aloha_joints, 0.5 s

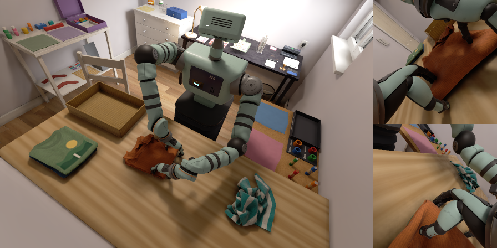R joints 122 22 -136 91 12 28 73, 436 31 15, 1 -8 -100, -16 98 -8, 59, tips 12 3 104, 18 75 105, 3 75 105. L joints 57 23 -27 68 102 -90 -23, 571 53 16, 2 -11 -99, -16 98 -11, 57, tips 13 -5 104, 18 -75 105, 4 -75 105. Torso joints 266. Base. Camera 873 245 794, -62 -24 -75, -49 86 12
[0.997, 0.408, -0.478, 1.182, 1.777, -1.566, -0.405, 0.71, 0.013, -0.005, 0.104, 0.018, -0.075, 0.105, 0.004, -0.075, 0.105, 2.129, 0.377, -2.369, 1.593, 0.218, 0.487, 1.273, 0.73, 0.012, 0.003, 0.104, 0.018, 0.075, 0.105, 0.003, 0.075, 0.105, 0.266, 0.000, 0.000, 0.000]

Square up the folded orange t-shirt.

[0.993, 0.398, -0.468, 1.173, 1.780, -1.551, -0.426, 0.54, 0.013, -0.017, 0.104, 0.018, -0.067, 0.105, 0.003, -0.070, 0.105, 2.145, 0.362, -2.389, 1.592, 0.214, 0.490, 1.288, 0.58, 0.013, 0.012, 0.104, 0.018, 0.068, 0.105, 0.003, 0.070, 0.105, 0.266, 0.000, 0.000, 0.000]
